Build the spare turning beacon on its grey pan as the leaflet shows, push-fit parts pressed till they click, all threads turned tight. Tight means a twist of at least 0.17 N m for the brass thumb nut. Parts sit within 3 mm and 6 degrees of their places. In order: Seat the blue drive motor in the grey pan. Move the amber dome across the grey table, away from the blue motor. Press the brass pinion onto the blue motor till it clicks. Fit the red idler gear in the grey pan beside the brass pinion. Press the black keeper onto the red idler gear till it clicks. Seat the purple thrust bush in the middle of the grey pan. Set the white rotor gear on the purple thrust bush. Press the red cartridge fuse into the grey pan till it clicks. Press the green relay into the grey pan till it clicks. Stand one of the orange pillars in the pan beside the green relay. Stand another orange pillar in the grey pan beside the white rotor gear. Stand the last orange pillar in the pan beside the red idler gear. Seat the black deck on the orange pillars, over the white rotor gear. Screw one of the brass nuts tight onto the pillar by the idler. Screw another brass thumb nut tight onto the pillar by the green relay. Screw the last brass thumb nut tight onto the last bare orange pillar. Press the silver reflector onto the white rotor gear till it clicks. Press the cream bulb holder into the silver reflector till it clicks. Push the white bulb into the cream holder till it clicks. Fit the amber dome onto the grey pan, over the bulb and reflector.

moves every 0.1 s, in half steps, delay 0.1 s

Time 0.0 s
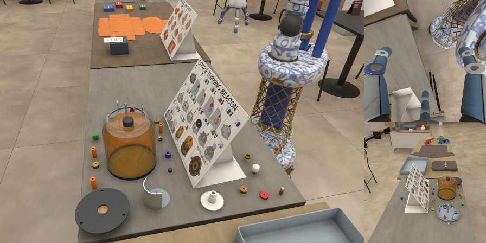C537 R571616608500600500583500445142t500418647i571541647m429541647e648531623

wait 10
R500494500
R500482500e500482500
R500466500e500464500
R500454500e500456500
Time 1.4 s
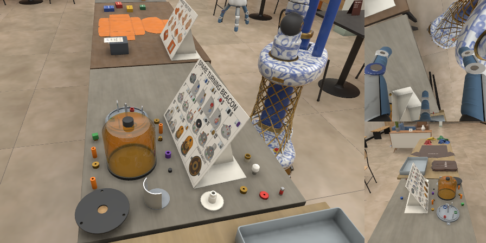C537 R571613608500600500583501445142t500418647i571541647m429541647e648530623

R500448500e502458501
R500452500e502458501
R500456500e500458500
R500460500e500458500
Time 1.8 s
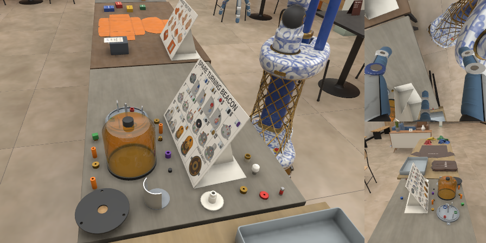C537 R571602608500600500584501445142t500418647i571541647m429541647e649521623

R500464500e498458499
R500472500e497458497
Re497474497
hold
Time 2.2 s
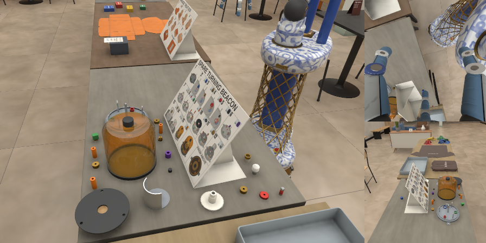C537 R571595608500600500583500445142t500418647i571541647m429541647e648512623

hold
hold
hold
hold
R500498500 B503502495
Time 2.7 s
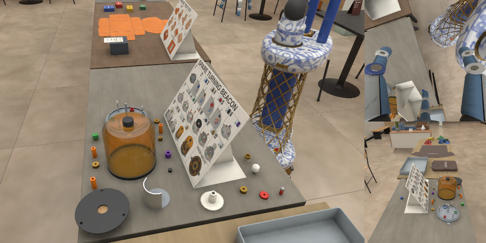C537 R571596608500600500583500445142t500418647i571541647m429541647e648511623

B509505487
B516509478
B522513470
B528516462
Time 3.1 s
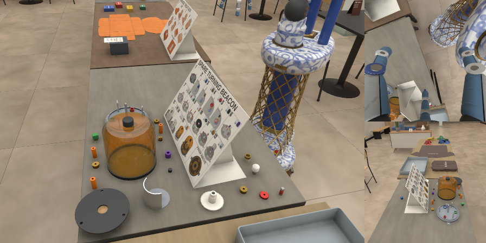C537 R570596607500600500581500441142t500418647i571541647m429541647e648511619

B534519454
B539521447
B543523441
B546524437
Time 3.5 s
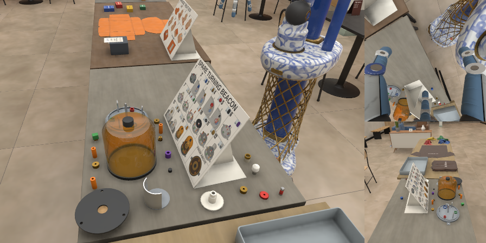C537 R567595601500600500570500428142t500418647i571541647m429541647e645511599

B549525434
B551526432
B551527431
B551527431
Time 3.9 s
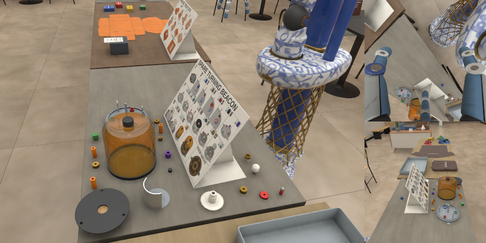C537 R562596595500600500556500417142t500418647i571541647m429541647e640511582

B549526433
B548525435
B545523439
B541521445
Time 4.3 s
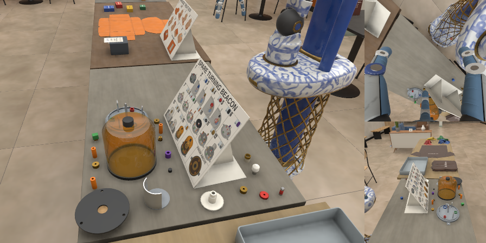C537 R556595591500600500538500408142t500418647i571541647m429541647e629511562

B536519451
B530517458
B524514466
B519511474
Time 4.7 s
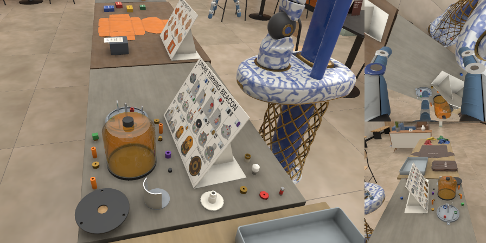C537 R550596588500600500525500403142t500418647i571541647m429541647e618511548

B513507483
B506503492
hold
hold
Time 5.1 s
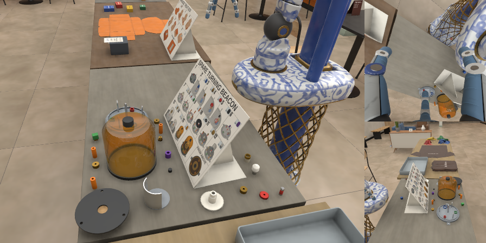C537 R548596587500600500521500402142t500418647i571541647m429541647e613511544

hold
hold
hold
R498500489t500502500i499499500m501499500
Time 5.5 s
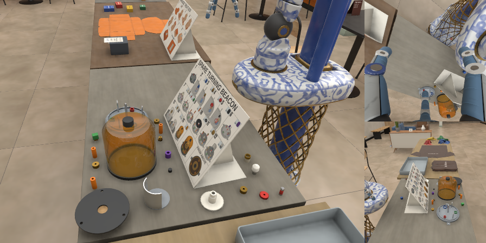C537 R549596588500600500521500402142t500418647i571541647m429541647e614511544

R491502473t500507500i494497500m506497500
R485504449500502500500t500512500i490494500m510494500
R478508428500504500500t500511500i490495500m510495500
R474508409500504500500t500508499i491495499m509495499
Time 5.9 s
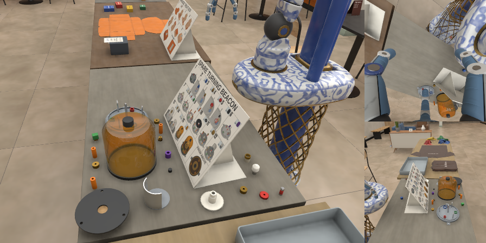C537 R546596580500600501520501402128t500428647i562536647m438536647e615511544

R474510398498504499500t500506500i491495500m509495500
R476510393498506499500t500505500i491494500m509494500
R481510392497506501500t500506500i490494500m510494500
R488510391497504501500t500507500i490494500m510494500
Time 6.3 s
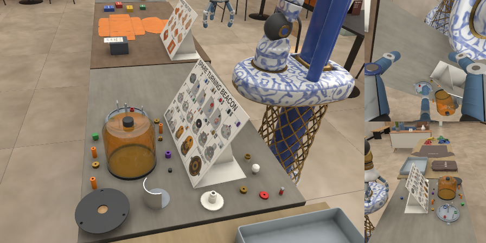C537 R540598558500600502516501401105t500436647i551530647m449530647e616511543

R492510390497504501500t500508500i490494500m510494500
R499510389498506499500t500508500i490494500m510494500
R507510390496506499500t500508500i490494500m510494500
R519510392496504500500t500508500i489494500m511494500
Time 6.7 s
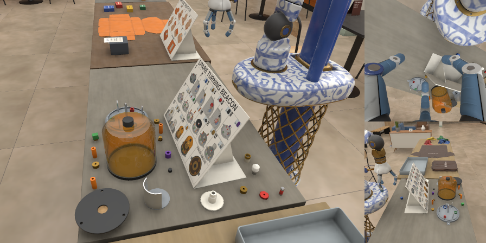C537 R539601534500600502512502401080t500446647i539522647m461522647e615511542

R531510396497504501500t500509500i489494500m511494500
R541508398498506499500t500512500i489494500m511494500
R548510401t500512500i495497500m505497500
R549512403496504499500t500512500i495497500m505497500
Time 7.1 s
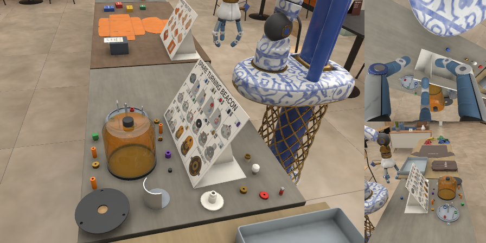C537 R546603512500600501509501400052t500459647i527515647m473515647e615511542

R546512411496504499500t500512500
R536520432498504499500t500510497i485491494m515491494
R523528457t500502500i499500500m501500500
R510524480t500504499i497498499m503498499
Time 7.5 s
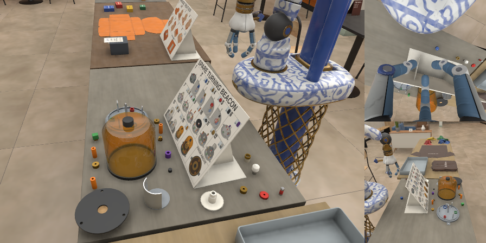C537 R555607495499600501506501400029t500473645i518510645m482510645e614511540

R504514495t500500501i506504502m494504502
R501506498
R500502500t500499501i504502501m496502501
hold
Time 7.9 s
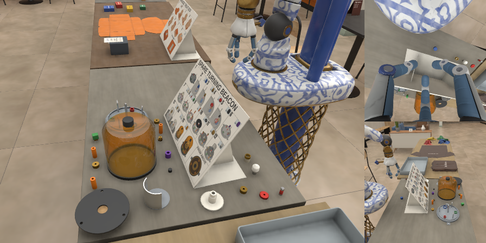C537 R556610493500600501506501400035t500473646i522513646m478513646e612510539

hold
hold
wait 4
R500510496500508500500
R501524492500520500500
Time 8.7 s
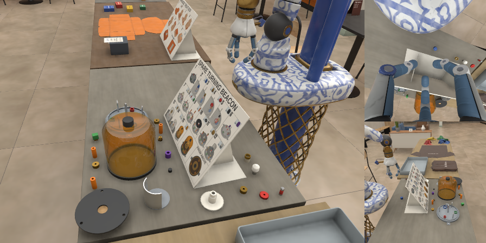C537 R556610494500600500506500400037t500473647i523513646m477513646e612510539

R501546485500536500500
R503564480500550500500
R504580474500562500500
R504590472499570502500
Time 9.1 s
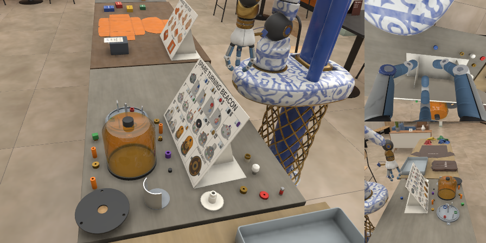C537 R556619490500600501481500402037t500473647i523513646m477513646e605510535

R505594470499574502500
R507592471497574501500
R505592470497574501500
R505594470500574500500
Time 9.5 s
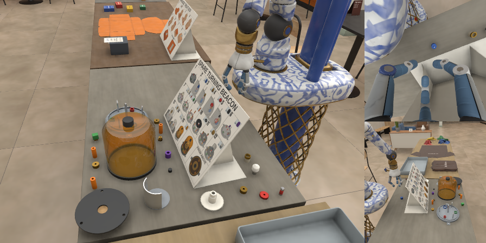C537 R557641483500600500429500430037t500473647i523513646m477513646e582514519

R503592469500572500500
R502590471499568502500
R503576482499548502500
R502556490499526502500
